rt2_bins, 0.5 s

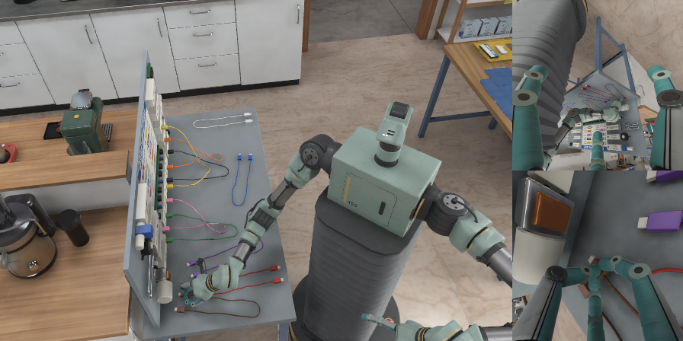R 553 -436 23, 37 -62 -69, -35 59 -73, 5, tips 0 -4 140, 13 3 144, -14 2 144. L 383 231 285, -2 -53 -85, 88 39 -27, 142, tips 0 82 147, 71 -41 147, -71 -41 147. Base. Camera 926 246 1491, -51 -43 -74, -61 79 -4

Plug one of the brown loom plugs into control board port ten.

0 107 155 205 76 94 131 226 128 128 128 128 128 128 128 128 128 128 128 128 128 128 128 0 128 128 128 128 128 128 128 128 128 128 128 128
